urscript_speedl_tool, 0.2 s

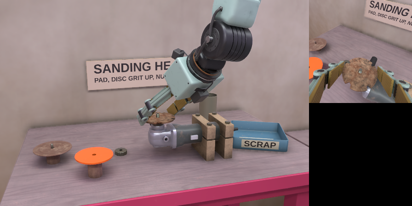R 9 291 909, -45 68 58, 79 0 61, 104. Camera 437, 0 27 96, 100 1 0

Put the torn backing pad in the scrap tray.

speedl(in_tool([0.032, -0.001, -0.030, 0.00, 0.00, 0.00]), a=5)
rq_move(111)
